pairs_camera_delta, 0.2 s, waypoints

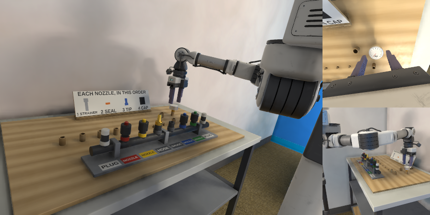R 69 -35 954, -14 95 28, 65 -12 75, 55. Base. Camera 312, 14 -95 -28

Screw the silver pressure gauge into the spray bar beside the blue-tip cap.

position x=-3 y=+14 z=+4 | base forward=+0 left=+0 turn_left=+0.0
